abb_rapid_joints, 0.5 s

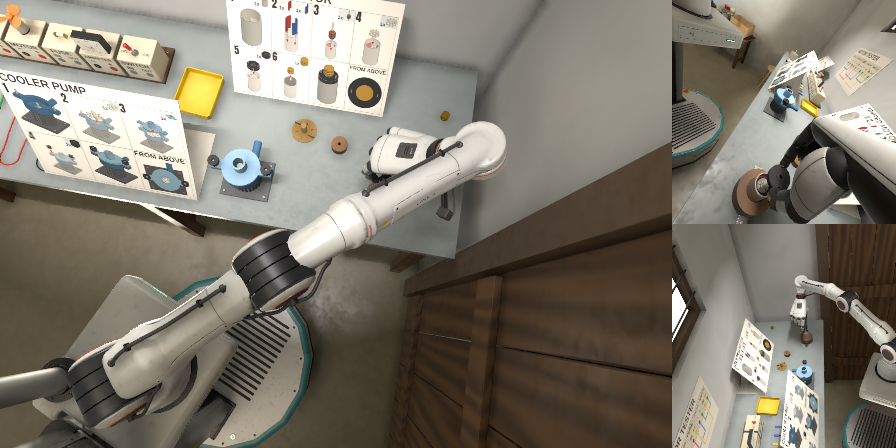R joints 26 63 43 -109 -122 93, 677 -198 143, -1 0 -100, -19 98 0, 23, tips 22 35 176, 21 95 178, 9 64 89, -14 60 80, -31 59 73. Torso joints 575. Camera 349 -257 1114, 18 11 -98, 53 -85 1
MoveAbsJ [26.0,62.5,42.5,-109.1,-122.0,93.3], vmax, fine, tool0;
g_MoveTo 22.7;
Set_thumb [21.5,35.4,176.4];
Set_index [21.2,94.8,178.1];
Set_middle [9.2,64.0,89.2];
Set_ring [-14.3,59.8,79.9];
Set_little [-31.0,59.1,72.7];
Set_torso [575.4];

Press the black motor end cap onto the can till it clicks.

MoveAbsJ [26.2,62.4,43.9,-110.2,-120.7,91.5], vmax, fine, tool0;
g_MoveTo 7.4;
Set_thumb [22.6,49.6,173.6];
Set_index [23.1,80.6,174.8];
Set_middle [9.2,64.1,89.2];
Set_ring [-14.7,60.2,79.4];
Set_little [-29.9,58.2,73.3];
